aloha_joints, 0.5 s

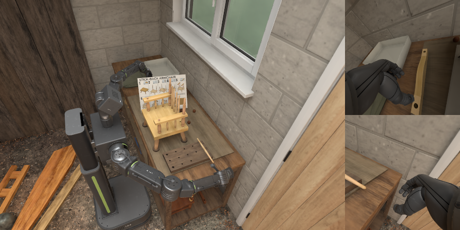R joints 88 58 -102 61 128 -37 -12, 653 -383 96, 6 40 -91, 99 5 9, 28, tips 12 19 105, 17 59 105, 3 59 106, -11 62 102, -23 63 92. L joints 107 71 -112 40 100 -58 16, 515 694 172, 6 -20 -98, -71 -70 10, 52, tips 13 -7 104, 17 -72 105, 3 -72 105, -10 -72 102, -23 -74 92. Torso joints 578. Base. Camera 63 -904 1243, 29 67 -68, 92 -38 2
[1.873, 1.240, -1.949, 0.697, 1.748, -1.014, 0.275, 0.64, 0.013, -0.007, 0.104, 0.017, -0.072, 0.105, 0.003, -0.072, 0.105, -0.010, -0.072, 0.102, -0.023, -0.074, 0.092, 1.532, 1.006, -1.776, 1.058, 2.237, -0.654, -0.217, 0.34, 0.012, 0.019, 0.105, 0.017, 0.059, 0.105, 0.003, 0.059, 0.106, -0.011, 0.062, 0.102, -0.023, 0.063, 0.092, 0.578, 0.000, 0.000, 0.000]

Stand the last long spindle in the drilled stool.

[1.873, 1.240, -1.950, 0.698, 1.747, -1.013, 0.275, 0.65, 0.013, -0.007, 0.104, 0.017, -0.072, 0.105, 0.003, -0.072, 0.105, -0.010, -0.072, 0.102, -0.023, -0.074, 0.092, 1.239, 0.960, -1.456, 1.017, 2.629, -0.680, -0.466, 0.30, 0.012, 0.021, 0.105, 0.017, 0.058, 0.105, 0.003, 0.058, 0.106, -0.011, 0.058, 0.102, -0.023, 0.060, 0.092, 0.578, 0.000, 0.000, 0.000]
